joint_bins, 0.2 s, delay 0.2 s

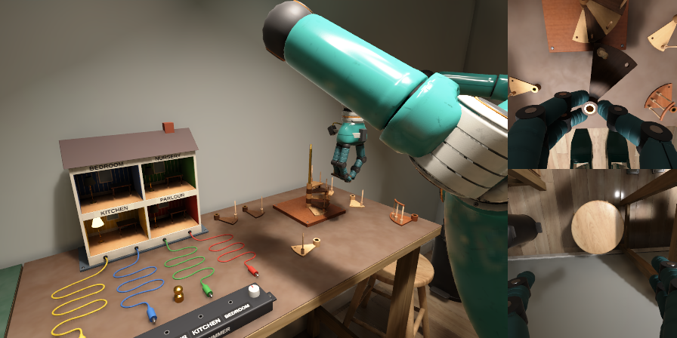R joints 92 95 -56 90 101 -97 -70, 498 -453 958, 0 0 -100, 0 100 0, 126, tips 0 -75 146, 12 74 147, -12 74 147. L joints 145 49 -104 111 -62 68 -13, 417 26 941, 0 0 -100, -8 -100 0, 8, tips 0 13 145, 12 -12 146, -12 -12 147. Torso joints 391. Base. Camera -67 642 1183, 81 -51 -29, -54 -84 -2

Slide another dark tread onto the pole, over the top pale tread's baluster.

128 128 128 128 128 128 128 255 128 128 128 128 128 128 128 128 128 130 118 134 86 135 150 97 0 128 128 128 128 128 128 128 129 127 127 128 128 128
